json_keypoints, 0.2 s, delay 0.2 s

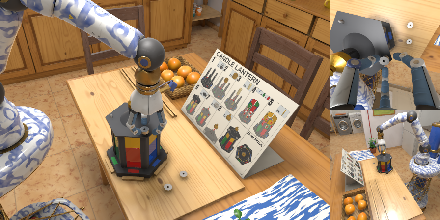R 317 -382 215, 6 12 -99, -67 -73 -13, 34, tips 0 -22 147, 27 15 149, -19 12 146. Base. Camera -147 -806 763, 63 48 -61, 62 -78 3
{"arm": {"points": [309.8, -396.9, 333.6, 335.3, -362.4, 218.3, 298.9, -401.9, 211.2], "thumb": [0.0, -22.2, 147.0], "index": [26.5, 14.7, 148.7], "middle": [-19.4, 11.8, 146.4]}, "base": [0.0, 0.0, 0.000]}

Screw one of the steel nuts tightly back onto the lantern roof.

{"arm": {"points": [309.5, -396.6, 338.8, 333.3, -363.7, 223.3, 300.2, -399.9, 216.7], "thumb": [0.0, -21.6, 146.9], "index": [19.5, 11.3, 147.1], "middle": [-19.6, 11.9, 146.2]}, "base": [0.0, -0.1, -0.001]}
